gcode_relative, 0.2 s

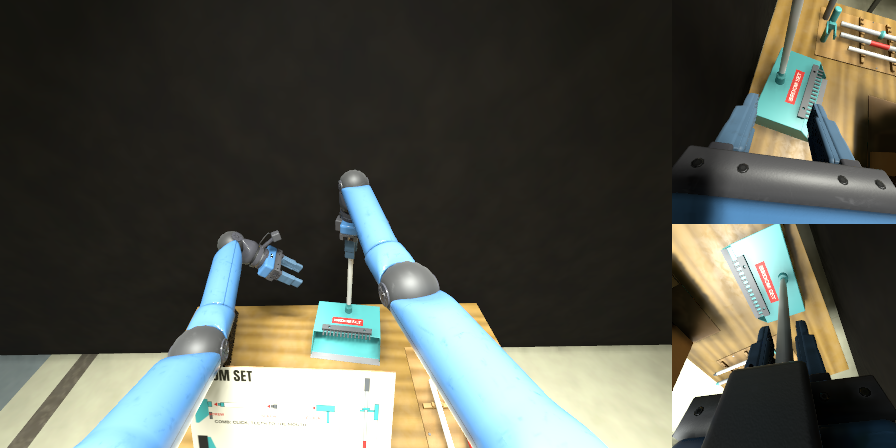R 731 -45 357, 0 0 -100, 96 -27 0, 27. L 716 126 268, 7 -78 -62, -100 -9 1, 56. Base. Head 0 34. Camera 119 0 877, 82 0 -57, 0 -100 0

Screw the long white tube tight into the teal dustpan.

T1 G91 G1 X-0.7 Y0.1 Z0.4 A0.0 B0.0 C25.6 S26.9
